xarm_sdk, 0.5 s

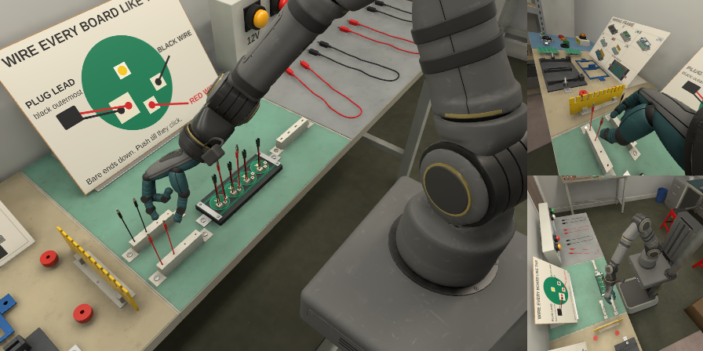R 421 215 113, -26 40 -88, 84 54 0, 14, tips 13 21 105, 13 58 105, 5 37 62. Base. Camera 18 404 635, 47 -49 -73, -75 -66 -4
arm.set_servo_cartesian([420.7, 214.6, 113.3, -180.0, -28.5, 122.6])
arm.set_gripper_position(147)
arm.move_thumb(12.8, 20.6, 104.8)
arm.move_index(12.8, 57.7, 105.4)
arm.move_middle(5.4, 36.6, 62.0)
base.move(0.0, 0.0, 0.0)

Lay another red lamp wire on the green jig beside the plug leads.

arm.set_servo_cartesian([412.8, 224.6, 109.7, -180.0, -28.5, 122.6])
arm.set_gripper_position(0)
arm.move_thumb(12.9, 31.2, 104.8)
arm.move_index(13.8, 47.9, 105.5)
arm.move_middle(5.4, 36.6, 61.6)
